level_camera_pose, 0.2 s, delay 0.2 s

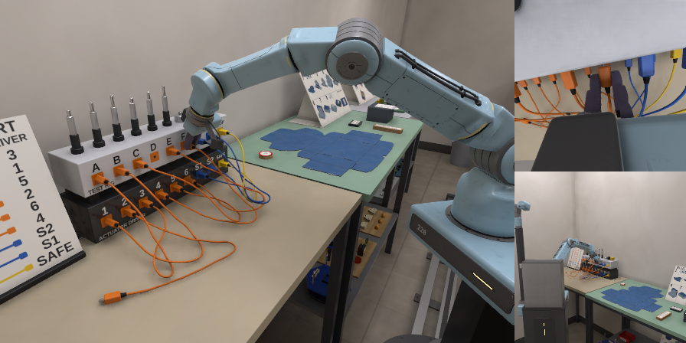R -183 302 843, -40 87 27, 56 0 83, 15. Base. Camera 1325, 0 41 91, 100 -1 0
R454575461460587527556500583015 B500500500

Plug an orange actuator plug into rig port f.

R452575462459587528556500583000
